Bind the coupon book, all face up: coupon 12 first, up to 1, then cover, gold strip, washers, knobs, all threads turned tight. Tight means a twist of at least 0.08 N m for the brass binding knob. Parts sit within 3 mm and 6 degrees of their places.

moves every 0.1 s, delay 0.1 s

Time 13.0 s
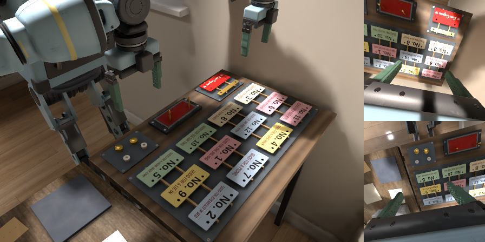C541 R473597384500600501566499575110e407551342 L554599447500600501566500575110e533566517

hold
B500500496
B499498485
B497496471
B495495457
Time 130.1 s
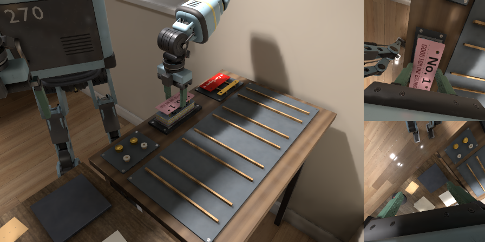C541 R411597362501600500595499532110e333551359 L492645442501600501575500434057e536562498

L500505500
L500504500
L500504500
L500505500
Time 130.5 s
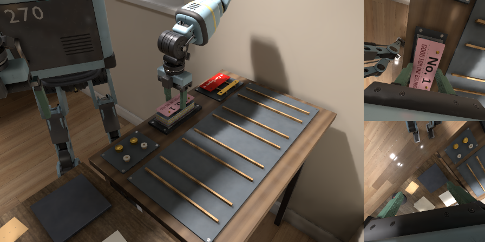C541 R411597362501600500595499532110e333551359 L492647442501600501575500434057e536564498

L500505500
L500505500
L500505500
L500504500
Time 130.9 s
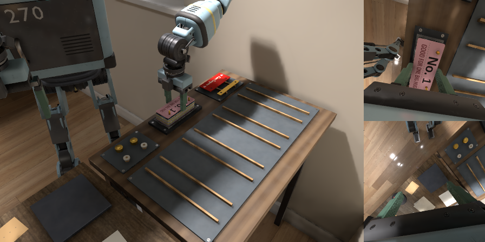C541 R411597362501600500595499532110e333551359 L492649442501600501575500434057e536565497

hold
hold
L500500500500500500510
L500500500500500500508
hold
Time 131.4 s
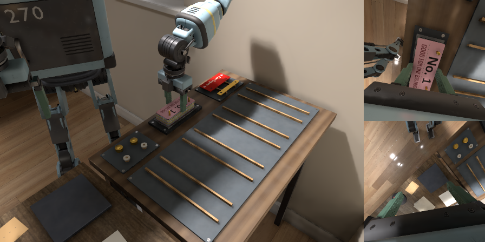C541 R411597362501600500595499532110e333551359 L492649442501600501575500434065e536565497

hold
L500499501
L502492502
L505484506
L515481519
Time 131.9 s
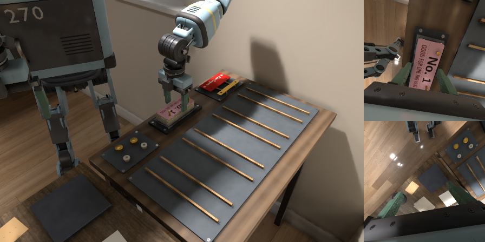C541 R411597362501600500595499532110e333551359 L492647443500600501575500434065e537561499

L525483533500500500511
L532489541
L535496544e493438521
L536499545
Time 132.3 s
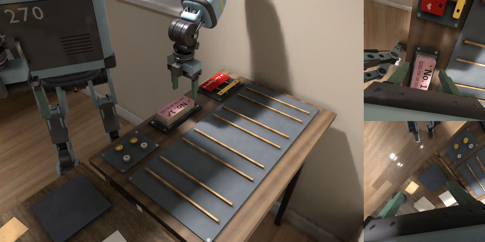C541 R411597363501600500595499532110e333551359 L503641457501600501575500434076e536536508

L536499544
L535499545
L535501544
L534504543
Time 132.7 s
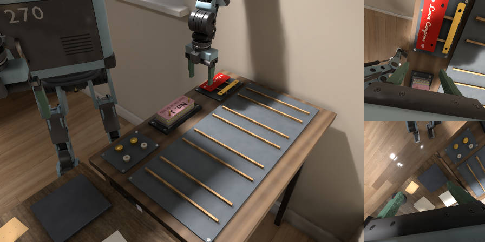C541 R411597362501600500595499532110e333551359 L519641476501600501575500434076e531517511

L532508540
L524516530
L515522519
L506520509
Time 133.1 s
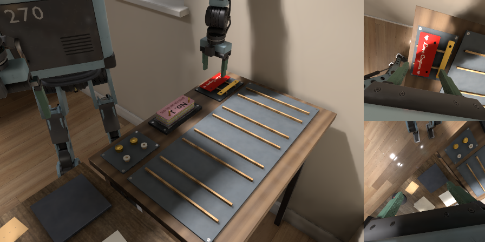C541 R411597362501600500595499532110e333551359 L530646491500600501575500434076e532517510

L502514502
L500507499
hold
hold
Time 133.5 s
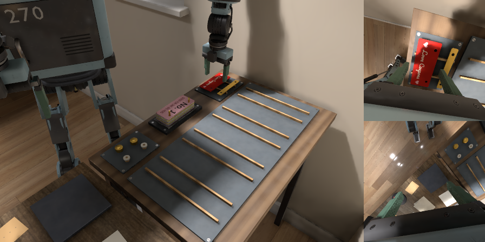C541 R411597362501600500595499532110e333551359 L532651493500600501575500434076e533521510

hold
hold
L500506499500500500492
L500512499
L500514500
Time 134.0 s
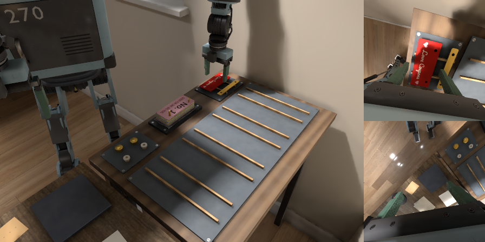C541 R411597362501600500595499532110e333551359 L531653492500600501575500434068e533524510

L500512500
hold
L500502499
hold
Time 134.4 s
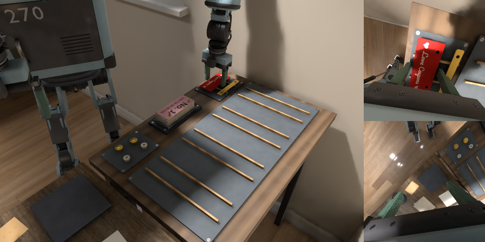C541 R411597362501600500595499532110e333551359 L531657492500600501575500434068e534527511

L500500500500501500483
hold
hold
hold
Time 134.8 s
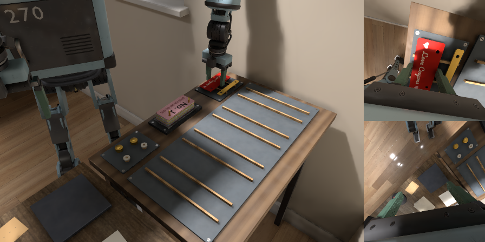C541 R411597362501600500595499532110e333551359 L531657492501600501574500433057e534527510

L500496500
L500489500
L498478497
L494466493
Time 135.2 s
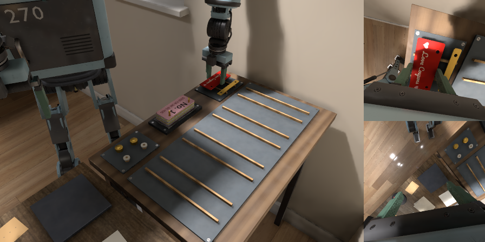C541 R411597362501600500595499532110e333551359 L531652492501600501575500433057e533522510

L487464484e489469502
L477473472e493484504
L471485463
L469494460
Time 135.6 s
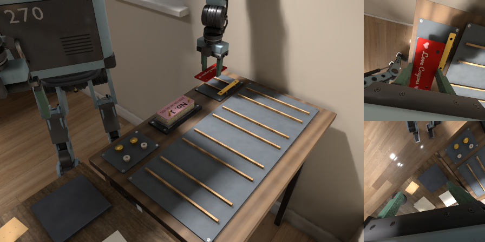C541 R411597362501600500595499532110e333550359 L523640481501600501574500433057e530515511

L467499459
L467500459
L468500459
L468500458499499500500
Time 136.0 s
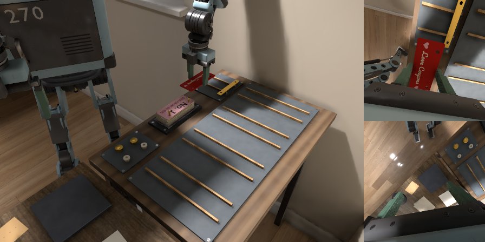C541 R411597362501600500595499532110e333551359 L509640463501600501574500433057e535529509

L468501459
L469501462
L473502466
L478504472
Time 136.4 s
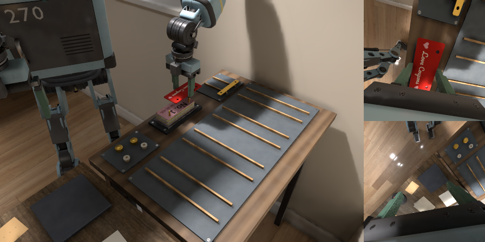C541 R411597362501600500595499532110e333551359 L496640447501600500575500434057e537552502

L486507481
L493509491
L498507498
hold
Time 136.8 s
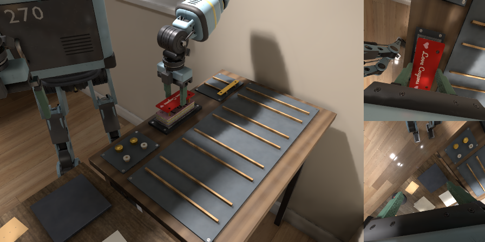C541 R411597362501600500595499532110e333551359 L492643442501600500575500434057e537562498

L500501500
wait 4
L500502500501500500500
L500504500
L500505500
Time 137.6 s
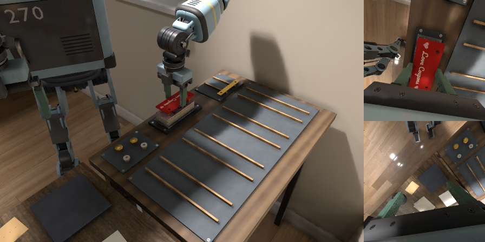C541 R411597362501600500595499532110e333551359 L492644442501600501575500434057e536563498

L500505500
L500505500
L500506500
L500506501
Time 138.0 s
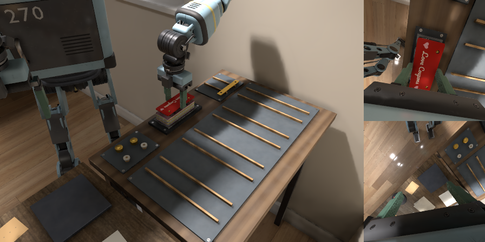C541 R411597362501600500595499532110e333551359 L492646442501600501575500434057e536564498

L500505501
L500499500
hold
hold
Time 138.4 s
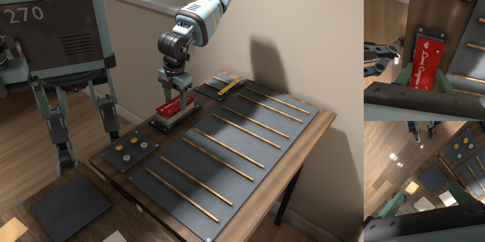C541 R411597362501600500595499532110e333551359 L492647442501600501575500434057e536564498

hold
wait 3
L500499501
L500498501
hold
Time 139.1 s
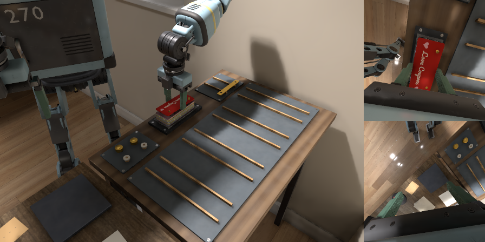C541 R411597362501600500595499532110e333551359 L492646442501600501575500434057e536564498

L500500500
L500502500
L500504501
L500504501
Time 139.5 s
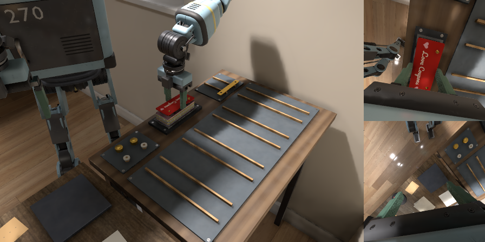C541 R411597362501600500595499532110e333551359 L492647442501600501575500434057e536564498

L500504500
L500504499
L500504500
L500502500
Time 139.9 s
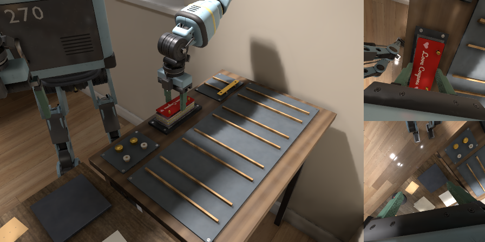C541 R411597362501600500595499532110e333551359 L492649442501600501575500434057e536565498

hold
hold
L500500500500500501510
L500500500500500501508
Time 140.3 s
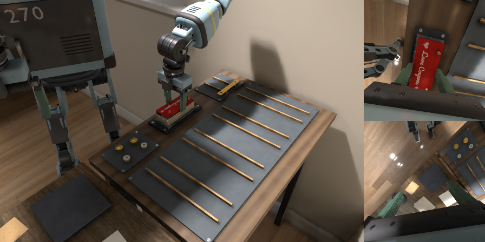C541 R411597362501600500595499532110e333551359 L492649442501600502575501434065e536565497

hold
L500500500499500500500
L501497500
L502491502
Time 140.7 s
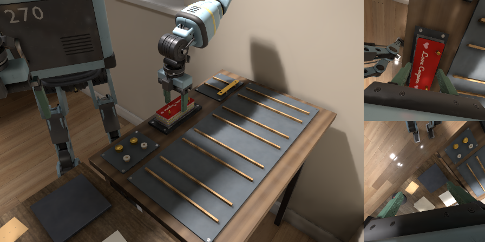C541 R411597362501600500595499532110e333551359 L492648442500600501575500434065e536564498

L509486506
L521483515
L531485524500500500471
L537491529
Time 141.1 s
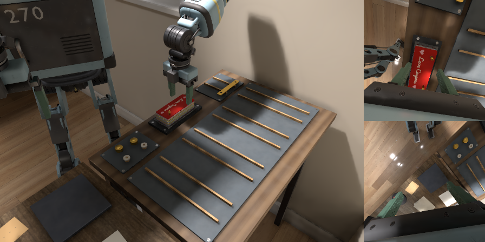C541 R411597362501600500595499532110e333551359 L500642448501600501575500434065e537549503

L540497531
L541499531
L540500531
L540500531
